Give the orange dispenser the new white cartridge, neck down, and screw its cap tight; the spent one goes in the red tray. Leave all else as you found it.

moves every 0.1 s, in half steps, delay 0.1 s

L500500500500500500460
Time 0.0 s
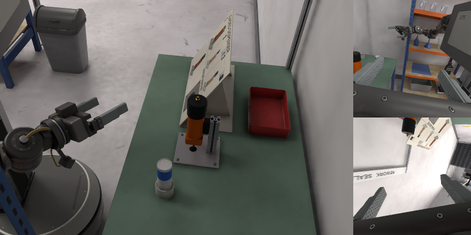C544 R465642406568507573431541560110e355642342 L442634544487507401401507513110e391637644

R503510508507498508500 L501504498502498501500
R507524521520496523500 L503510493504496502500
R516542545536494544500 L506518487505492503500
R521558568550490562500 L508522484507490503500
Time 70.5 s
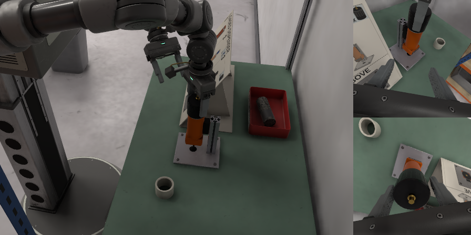C544 R520683449500600500449500586070e484579411 L502683483535563430411500455070e496641594

R501498498500394500500
R498500499500416500500e501502498
R498500499500442500500e502506496
R499500502500470500500
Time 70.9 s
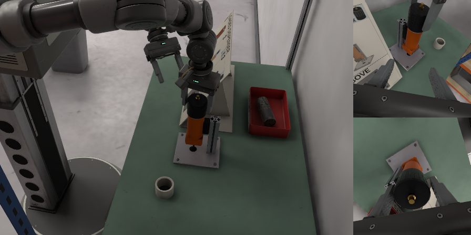C544 R520683449500600500407501538070e484579410 L502683483535563430411500455070e496641594

R500500500
hold
hold
R500500500500500500460
R500500500500500500460
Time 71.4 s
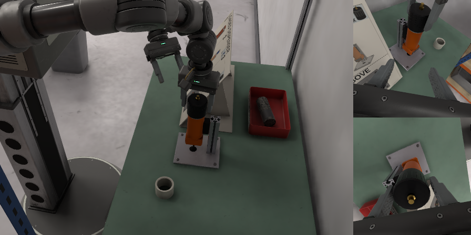C544 R520683449500600500405501530070e484580410 L502683483535563430411500455070e496641594

R500500500500500500460
R497500501502500501490
R497500501502502501490
R497500501500522500490
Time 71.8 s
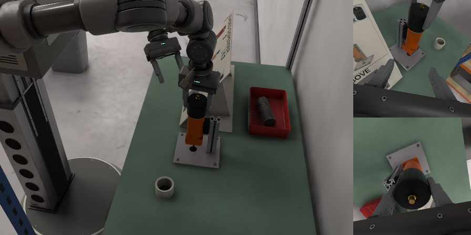C544 R520683449501600500405501530060e484580410 L502683483535563430411500455070e496641594

R497500501500548500500
R497500501500580500500
R497500501500602500500
R497500501502612501500
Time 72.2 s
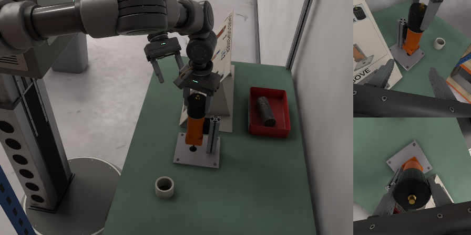C544 R520683449501600500417501556059e484582408 L502683483535563430411500455070e496641594

R497500501502616501500
R497500501502618501500
R497500501500618500500e502522487
R497500501500616500500
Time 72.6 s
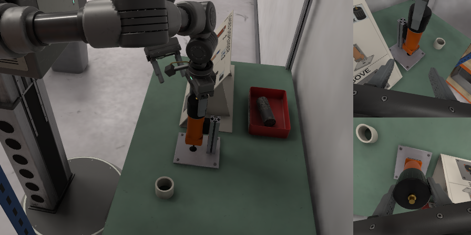C544 R520683449500600500480500598059e485588406 L502683483535563430411500455070e496641594

R497500501500616500500e502518492
R497500501500616500500e500506496
R497500501501616498500e500504496
R497500501501616498500e499498497
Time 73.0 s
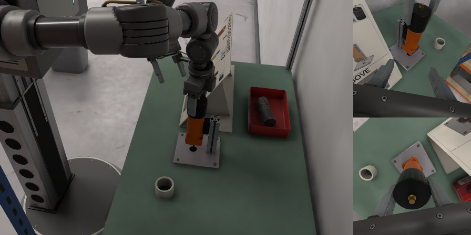C544 R520683449500600500556501583059e486591405 L502683483535563430411500455070e496641594

R497500501501618498500
R497500501501618498500e500500500
R497500501501616498500
R497500501500616500500e500498500
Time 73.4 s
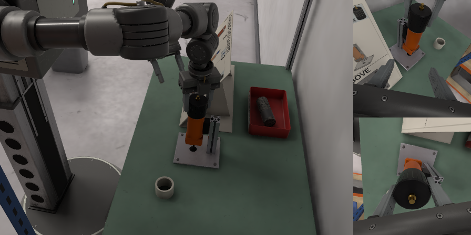C544 R520684449499600500598501519059e486592404 L502683483535563430411500455070e496641594

R497500501500616500500e500500500
R497500501498616499500e499494502
R497500501498618499500e500502500
R497500501498614499500e500500500
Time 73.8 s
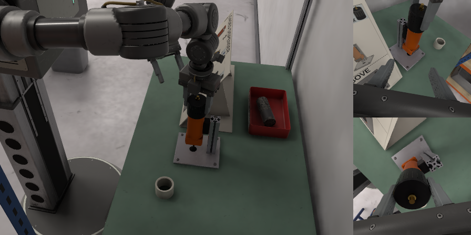C544 R520684449499600500582501443059e486592404 L502683483535563430411500455070e496641594

R497500501498614499500e501506498
R497500501498598499500
R497500501498574499500
R497500501498544499500
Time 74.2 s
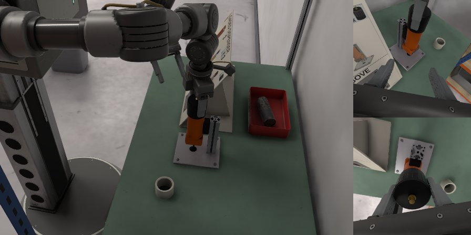C544 R520684449500600501522501402059e486593403 L502683483535563430411500455070e495641594

hold
hold
hold
R499498502500500500500
hold
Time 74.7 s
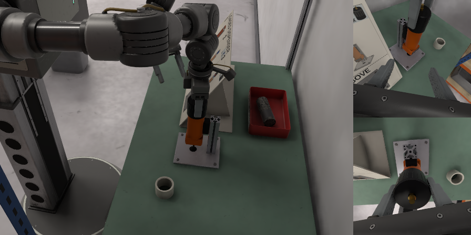C544 R520684449500600501502501400059e486595403 L502683483535563430411500455070e495641594

hold
hold
R500500500500500500500
hold
hold
hold
R500500500500500500514
R500500500500500500510
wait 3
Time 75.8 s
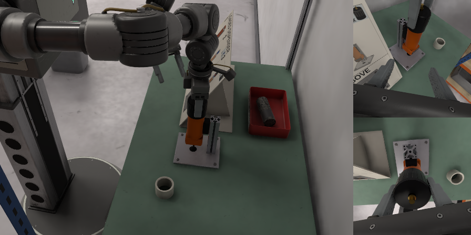C544 R520684449500600501502501400059e486595403 L502683483535563430411500455070e495641594

hold
hold
hold
R498498499500496500500
R497498501498466499500e499476511
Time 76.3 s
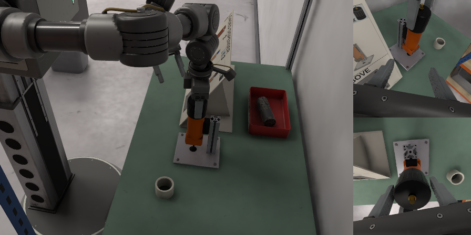C544 R520684449500600501502501400069e486595403 L502683483535563430411500455070e495641594

R498500499498430499500e498464517
R499500502500402500500
R498500499500388500500
R500498500500380500500
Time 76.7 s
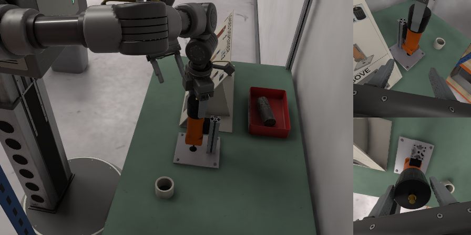C544 R520684449500600500532500405069e485590405 L502683483535563430411500455070e495641594

R501498498500378500500
R500500500500380500500
R500500500500378500500
R500500500500380500500e495468520
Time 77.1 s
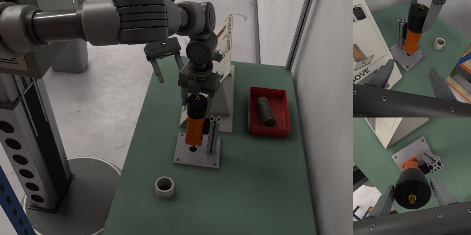C544 R520684449500600500594500467069e485586407 L502683483535563430411500455070e495641594

R500498500500380500500
R498498499500378500500e497478516
R498500499500380500500e499496502
R500500500500380500500e501504498
